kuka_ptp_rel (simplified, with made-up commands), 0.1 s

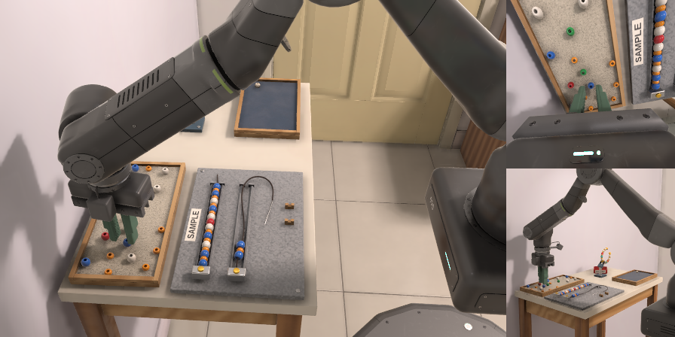R joints -11 60 62 0 58 110, 691 57 34, 0 0 -100, -99 16 0, 20. Torso joints 484. Base. Camera 443 575 637, 6 -75 -66, -100 -7 0

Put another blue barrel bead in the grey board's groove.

; hold
